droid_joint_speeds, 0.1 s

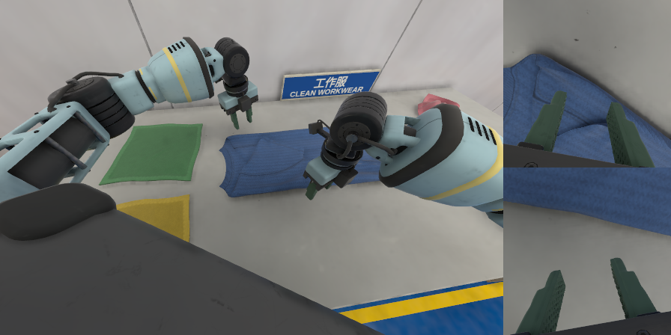R joints 111 20 -80 102 -98 99 26, 471 -46 878, 1 -1 -100, 81 -58 1, 47. L joints 113 35 -78 75 79 -89 -86, 643 240 883, 13 -5 -99, 81 -57 13, 42. Torso joints 361. Base. Head 22 52. Camera 200 28 1255, 57 23 -79, 37 -93 0

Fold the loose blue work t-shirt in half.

[-0.03, -0.41, -0.05, -0.19, -0.05, -0.08, 0.58, 0.57, -0.03, 0.07, -0.03, 0.04, 0.05, -0.03, -0.40, 0.59, 0.014, 0.000, 0.000, 0.00, 0.00, 0.00]
